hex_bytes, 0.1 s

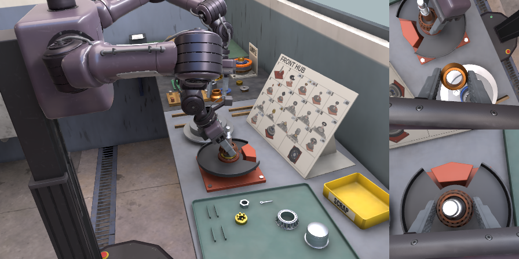R 66 612 931, 50 86 9, 18 0 -98, 60. L 41 496 1081, -12 94 -32, -94 0 34, 42. Base. Camera 705, -4 50 86, 100 7 0

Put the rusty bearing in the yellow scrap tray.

8397FC78F8008008008D9800800800800800800B12800800800
